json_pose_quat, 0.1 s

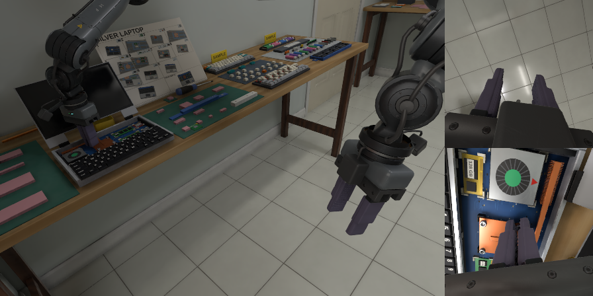R 621 -416 24, 0 0 -100, 9 -100 0, 7. L 650 322 78, 19 -18 -97, -70 -72 0, 43. Base. Camera 1021 334 446, -69 -46 -55, -51 86 -8
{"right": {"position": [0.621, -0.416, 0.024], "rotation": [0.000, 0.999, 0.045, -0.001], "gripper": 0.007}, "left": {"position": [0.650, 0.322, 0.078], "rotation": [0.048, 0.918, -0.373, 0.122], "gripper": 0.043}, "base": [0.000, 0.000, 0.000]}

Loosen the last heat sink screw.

{"right": {"position": [0.621, -0.417, 0.024], "rotation": [0.000, 0.961, 0.277, -0.001], "gripper": 0.000}, "left": {"position": [0.650, 0.322, 0.077]}}
